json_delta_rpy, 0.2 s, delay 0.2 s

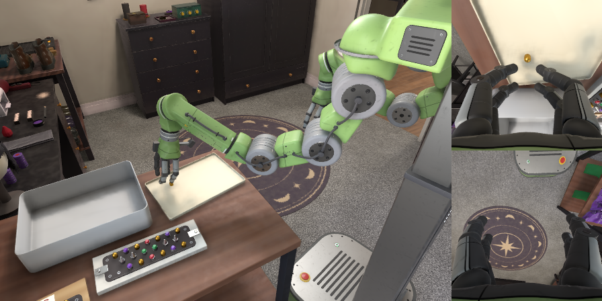R 362 -141 61, 0 0 -100, 0 100 0, 126, tips 18 -74 147, 18 74 147, -18 74 147, -18 -74 147. L 516 521 53, 6 25 -97, -97 26 0, 29, tips 18 22 146, 18 -23 146, -18 -22 146, -18 22 146. Base. Camera -209 836 705, 63 -51 -59, -65 -76 -4

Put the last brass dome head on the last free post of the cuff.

{"left": {"position": {"x": 0.2, "y": 0.0, "z": -5.3}, "grip": 0.15, "thumb": {"thumb_x": 0.0, "thumb_y": 4.5, "thumb_z": 0.1}, "index": {"index_x": 0.0, "index_y": -5.2, "index_z": 0.1}, "middle": {"middle_x": 0.0, "middle_y": -5.2, "middle_z": 0.1}, "ring": {"ring_x": 0.0, "ring_y": 6.7, "ring_z": 1.1}}}
